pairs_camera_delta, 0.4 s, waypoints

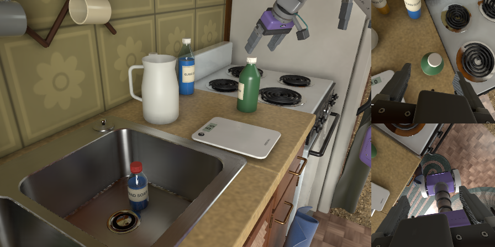R 514 -294 886, -1 90 44, 98 -9 19, 94. L 237 -242 938, -26 51 82, 89 -19 41, 80. Camera 1333, 1 -90 -44

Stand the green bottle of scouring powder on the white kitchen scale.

R: position x=+0 y=+0 z=+0 | L: position x=-16 y=+28 z=+52 rotation rx=+0.0 ry=+0.4 rz=+0.2 grip=-26
